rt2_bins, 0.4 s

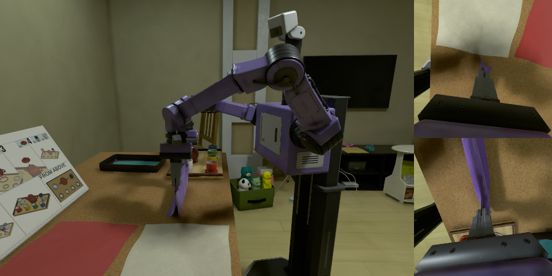R 488 22 120, 3 10 -99, 98 -22 0, 2. L 531 215 116, 5 21 -98, 98 -21 0, 2. Base. Camera 547 900 410, -16 -96 -22, -99 17 -1

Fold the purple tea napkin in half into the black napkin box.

0 122 129 127 128 128 128 249 122 129 127 128 128 128 249 128 128 128
